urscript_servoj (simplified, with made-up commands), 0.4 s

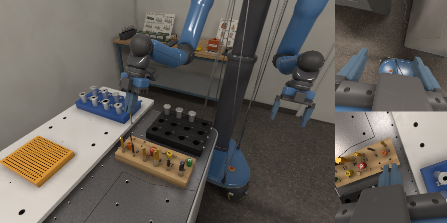R joints 9 25 92 0 -95 2, 645 -305 1066, 38 -7 -92, -19 -98 0, 5. L joints 6 -20 135 2 -93 -6, 377 240 1012, 37 0 -93, 1 -100 0, 94. Torso joints 808. Base. Camera 1068 40 1449, -73 -33 -60, -42 91 1
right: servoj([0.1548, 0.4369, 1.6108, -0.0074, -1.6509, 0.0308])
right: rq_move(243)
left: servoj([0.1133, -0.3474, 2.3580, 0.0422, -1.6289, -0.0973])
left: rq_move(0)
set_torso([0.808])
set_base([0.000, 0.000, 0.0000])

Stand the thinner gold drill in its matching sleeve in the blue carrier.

right: servoj([0.3332, 0.4046, 1.7037, -0.0180, -1.7124, 0.0418])
right: rq_move(255)
